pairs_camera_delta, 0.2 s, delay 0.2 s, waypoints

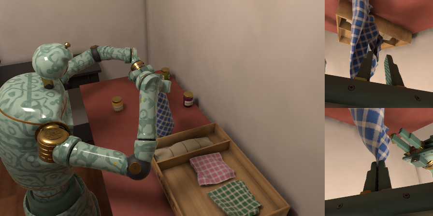R -3 -94 1144, 21 -4 98, -97 -14 21, 2. L -44 -85 1277, 54 83 -16, 76 -40 52, 24. Base. Camera 906, -1 -80 -60

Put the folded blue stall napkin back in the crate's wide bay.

R: position x=+1 y=-1 z=+0 grip=-2 | L: position x=+7 y=+10 z=-1 rotation rx=-0.3 ry=+0.4 rz=-0.1 grip=-1 | base forward=+0 left=+0 turn_left=+0.0
